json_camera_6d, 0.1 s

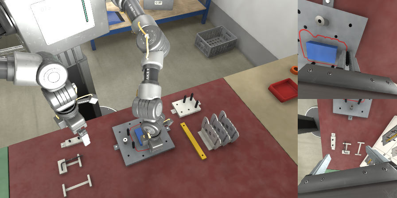R -252 111 771, -3 61 79, 68 59 -44, 110. L 11 210 949, -2 62 79, 39 73 -56, 11. Camera 911, 2 -61 -79
{"right": {"position": [-0.252, 0.111, 0.771], "rotation": [0.733, -0.526, 0.432, 0.680, 0.589, -0.436], "gripper": 0.110}, "left": {"position": [0.011, 0.210, 0.949], "rotation": [0.922, -0.294, 0.253, 0.388, 0.730, -0.562], "gripper": 0.011}}

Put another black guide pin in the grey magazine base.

{"right": {"position": [-0.252, 0.111, 0.771], "rotation": [0.733, -0.526, 0.432, 0.680, 0.589, -0.436], "gripper": 0.110}, "left": {"position": [0.011, 0.210, 0.948], "rotation": [0.922, -0.298, 0.248, 0.387, 0.733, -0.559], "gripper": 0.027}}
